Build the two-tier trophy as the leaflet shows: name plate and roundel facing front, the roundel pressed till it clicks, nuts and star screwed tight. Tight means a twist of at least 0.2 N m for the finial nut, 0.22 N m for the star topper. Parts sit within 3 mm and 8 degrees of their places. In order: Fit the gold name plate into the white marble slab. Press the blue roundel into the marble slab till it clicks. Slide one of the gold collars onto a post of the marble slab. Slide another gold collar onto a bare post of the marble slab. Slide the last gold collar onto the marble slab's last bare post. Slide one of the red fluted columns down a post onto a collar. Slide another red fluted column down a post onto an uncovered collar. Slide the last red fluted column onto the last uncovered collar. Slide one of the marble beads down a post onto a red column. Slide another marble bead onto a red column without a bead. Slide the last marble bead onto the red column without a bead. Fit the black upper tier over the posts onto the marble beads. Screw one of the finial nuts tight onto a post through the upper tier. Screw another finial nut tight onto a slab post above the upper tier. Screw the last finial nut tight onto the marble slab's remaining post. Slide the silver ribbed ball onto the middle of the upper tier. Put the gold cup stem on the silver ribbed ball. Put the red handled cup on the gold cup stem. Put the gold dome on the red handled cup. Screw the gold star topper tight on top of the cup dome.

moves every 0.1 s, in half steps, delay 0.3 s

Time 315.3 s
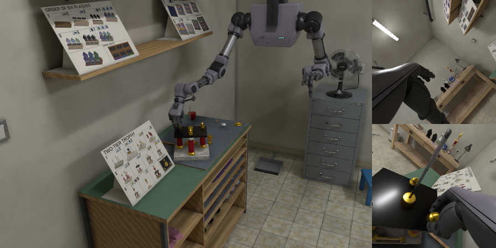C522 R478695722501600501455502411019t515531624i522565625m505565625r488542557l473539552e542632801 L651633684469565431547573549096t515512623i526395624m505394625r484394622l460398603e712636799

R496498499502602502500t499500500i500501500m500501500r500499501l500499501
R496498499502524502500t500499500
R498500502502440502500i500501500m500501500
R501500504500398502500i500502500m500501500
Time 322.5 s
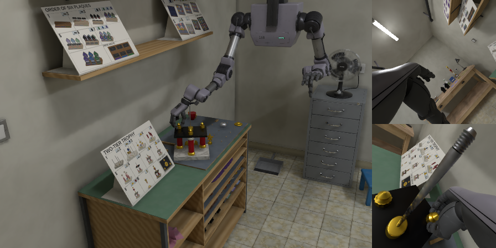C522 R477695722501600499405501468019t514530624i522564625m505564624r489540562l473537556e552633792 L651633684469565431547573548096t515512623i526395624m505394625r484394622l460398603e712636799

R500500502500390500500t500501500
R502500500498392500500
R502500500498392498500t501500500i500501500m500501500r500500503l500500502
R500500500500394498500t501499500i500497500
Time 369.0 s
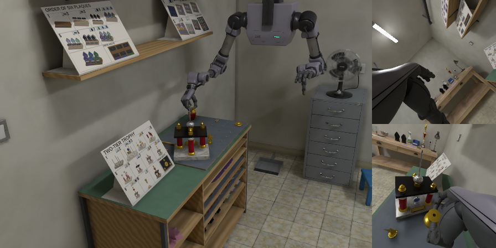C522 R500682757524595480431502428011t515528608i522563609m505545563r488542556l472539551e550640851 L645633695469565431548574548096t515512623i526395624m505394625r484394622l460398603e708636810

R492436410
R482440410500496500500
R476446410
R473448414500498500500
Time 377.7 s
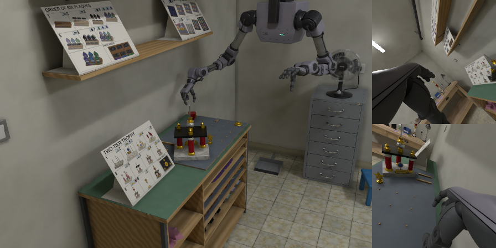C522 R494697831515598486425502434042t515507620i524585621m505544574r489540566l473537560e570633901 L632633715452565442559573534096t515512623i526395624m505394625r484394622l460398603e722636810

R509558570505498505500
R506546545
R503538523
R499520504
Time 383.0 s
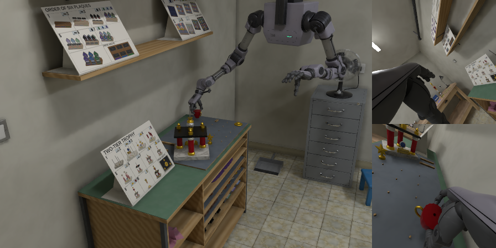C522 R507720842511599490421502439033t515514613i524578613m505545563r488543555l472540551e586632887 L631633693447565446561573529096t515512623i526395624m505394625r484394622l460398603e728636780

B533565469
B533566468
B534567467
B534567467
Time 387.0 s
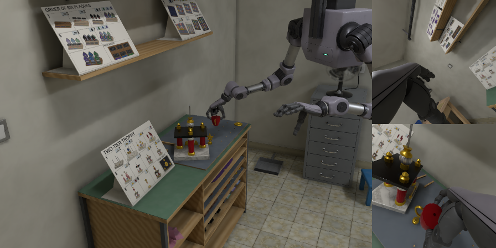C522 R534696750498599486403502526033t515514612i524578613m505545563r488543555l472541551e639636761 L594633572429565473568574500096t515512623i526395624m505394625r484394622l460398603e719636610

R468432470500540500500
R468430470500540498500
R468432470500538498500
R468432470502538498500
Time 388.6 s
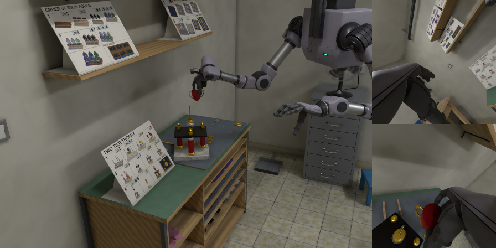C522 R504645723487599496483502599033t515514612i524578613m505545563r488543555l472541551e591625709 L594633572429565473568574500096t515512623i526395624m505394625r484394622l460398603e719636610

R490514490
hold
R498500500500500502500
hold
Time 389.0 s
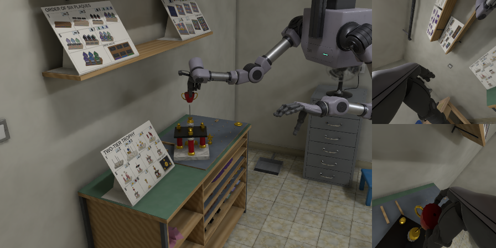C522 R496646715487599499503501600033t515514612i524578613m505545563r488543555l472541551e581612701 L594633572429565473568574500096t515512623i526395624m505394625r484394622l460398603e719636610

hold
hold
hold
R502500502
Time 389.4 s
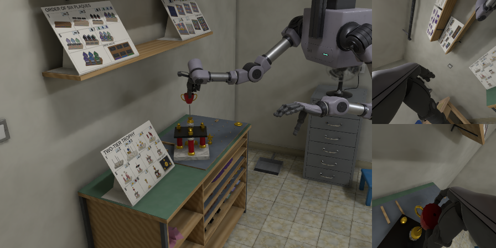C522 R495647714486599499504502600033t515514612i524578613m505545563r488543555l472541551e581612700 L594633572429565473568573500096t515512623i526395624m505394625r484394622l460398603e719636610

hold
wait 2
R500508500500498498500
R500518500502496498500
R500522500
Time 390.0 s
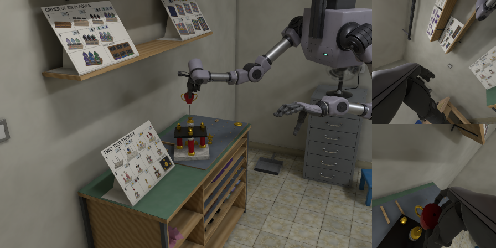C522 R495647714486599499504502600033t515514612i524578613m505545563r488543555l472541551e581612701 L594633572429565473568573500096t515512623i526395624m505394625r484394622l460398603e719636610

R502518498
R500510500
hold
hold
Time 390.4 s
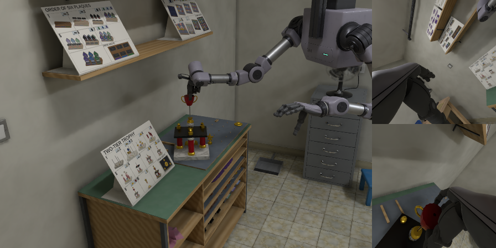C522 R495650715487599500503500600033t515514612i524578613m505545563r488543555l472541551e581612701 L594633572429565473568573500096t515512623i526395624m505394625r484394622l460398603e719636610

hold
R500514500
R500530500
R502552500
R500564500
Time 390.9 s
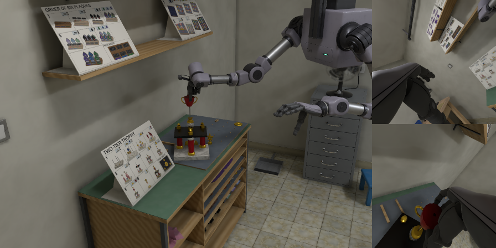C522 R495651714487599500502500600033t515514612i524578613m505545563r488543555l472541551e581613701 L594633572429565473568573500096t515512623i526395624m505394625r484394622l460398603e719636610

R500562500
R500550500
R500534500
R500522500
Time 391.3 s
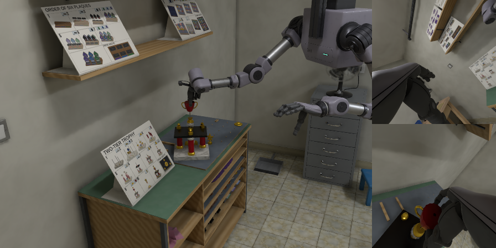C522 R495662715487599500503500600033t515514612i524578613m505545563r488543555l472541551e582613701 L594633572429565473568573500096t515512623i526395624m505394625r484394622l460398603e719636610

R498510500
hold
R500500500
hold
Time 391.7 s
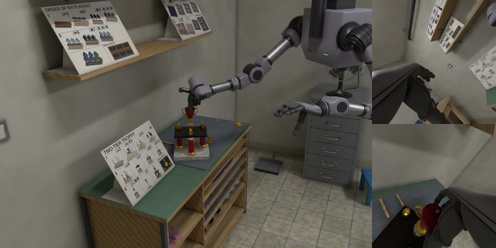C522 R496669715487599500503500600033t515514612i524578613m505545563r488543555l472541551e582613701 L594633572429565473568573500096t515512623i526395624m505394625r484394622l460398603e719636610

hold
Rt502511499i499489497
Rt501504500i500496499
Rt500500501i500500501
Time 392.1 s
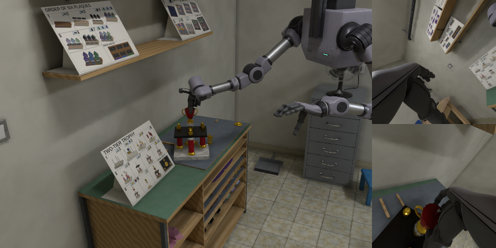C522 R496669715487599500503500600033t515514612i524578613m505545563r488543555l472541551e582613701 L594633572429565473568573500096t515512623i526395624m505394625r484394622l460398603e719636610

Rt500499501i500500501
Rt500499502i500500502
Rt500499502i500500502
Rt500497505i500503505
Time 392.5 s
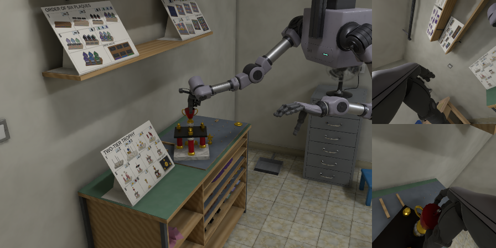C522 R495669715487599500503500600035t515513613i524580614m505545563r488543555l472541551e582613701 L594633572429565473568574500096t515512623i526395624m505394625r484394622l460398603e719636610

Ri500503506
Ri500502504m500500501r500500501l500500501
Rt500499501i500501501m500499505r500499505l500499504
R500496500i500501499m500500506l501497505
R500480500m500500506r500499505l501498506
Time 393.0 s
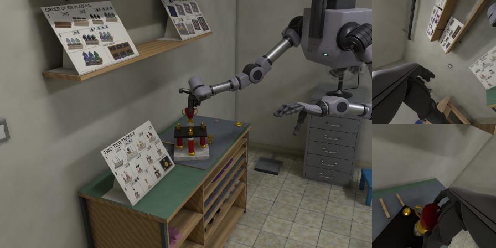C522 R495669715487599500503500600040t515509618i524584620m505545563r488543555l472541551e582613701 L594633572429565473568573500096t515512623i526395624m505394625r484394622l460398603e719636610

R502460502m500500506r500499505l500498505
R511438515m500499505r500499505
R525430533498500498500r500499504
R548450558499498496500
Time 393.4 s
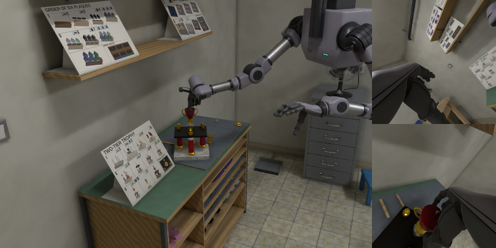C522 R496665715487599500502501600041t515508619i524584620m505544571r489541562l473538558e582614701 L594633572429565473568574500096t515512623i526395624m505394625r484394622l460398603e719636610

R563480576
R572500588501498496500
R572506588
R572512588501498496500
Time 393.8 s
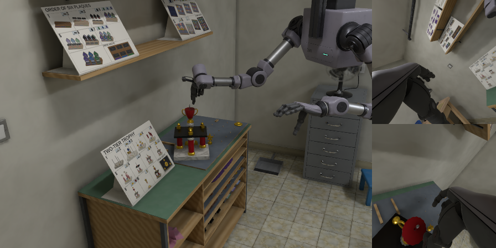C522 R502655723488599499502501600041t515508619i524584620m505543574r489540566l473537559e586620705 L593633572429565473568574500096t515512623i526395624m505394625r484394622l460398603e719636610

R572522588
R569532586499500496500
R566540581499500496500
R562550578501498496500
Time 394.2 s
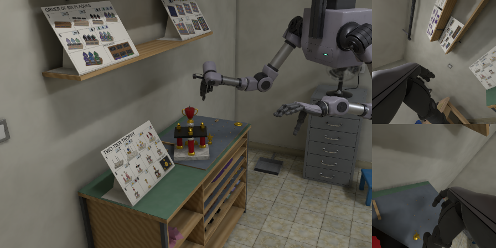C522 R519658743490599499500501600041t515508619i524585620m505543574r489540566l473537559e602633725 L594633572429565473568573500096t515512623i526395624m505394625r484394622l460398603e719636610

R561558574
R561564574500498498500
R558564571498498498500
R557566573
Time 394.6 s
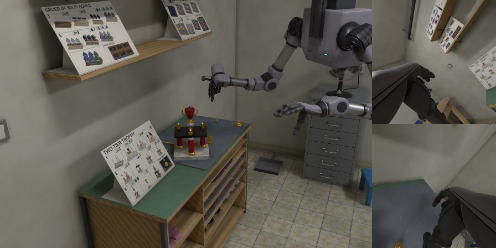C522 R532668760492600499499501600041t515508619i524585620m505543574r489540566l473537559e616637744 L594633572429565473568573500096t515512623i526395624m505394625r484394622l460398603e719636610

R559566573499500496500
R558564571
R558564571500498498500
R559566573500498498500
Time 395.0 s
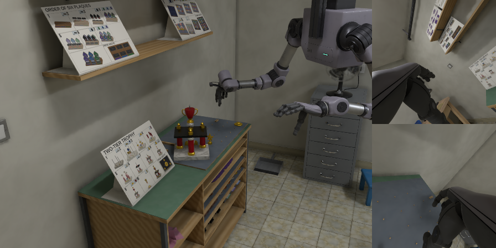C522 R542680773493600498498501600041t515508619i524585620m505543574r489540566l473537559e626636756 L594633572429565473568573500096t515512623i526395624m505394625r484394622l460398603e719636610

R559566573500498498500
R558564571500498498500
R560566571498498498500
R560564571498498498500
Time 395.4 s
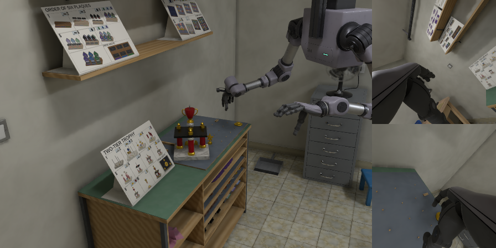C522 R555695790496600498497502600041t515508619i524585620m505543574r489540566l473537559e639630771 L594633572429565473568573500096t515512623i526395624m505394625r484394622l460398603e719636610

R558562571
R559564573500498498500
R558564571
R554562568500500498500
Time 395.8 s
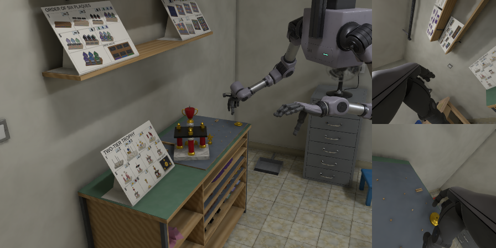C522 R568708805498600498496502600041t515508619i524585620m505543574r489540566l473537559e646626776 L594633572429565473568573500096t515512623i526395624m505394625r484394622l460398603e719636610

R552558561500500498500
R534550539
R516538518
R503522503
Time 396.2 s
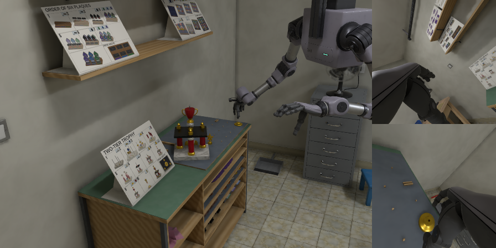C522 R578720817499600497496503600041t515508619i524585620m505543574r489540566l473537559e647626777 L594633572429565473568573500096t515512623i526395624m505394625r484394622l460398603e719636610

hold
hold
hold
R500512498
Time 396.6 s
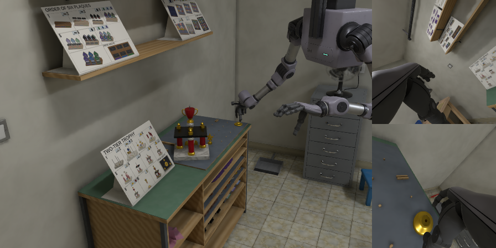C522 R581726821499600497495503600041t515508619i524585620m505543574r489540566l473537559e645629773 L594633572429565473568574500096t515512623i526395624m505394625r484394622l460398603e719636610

R500526498
R498536498
R498538500
R500532500
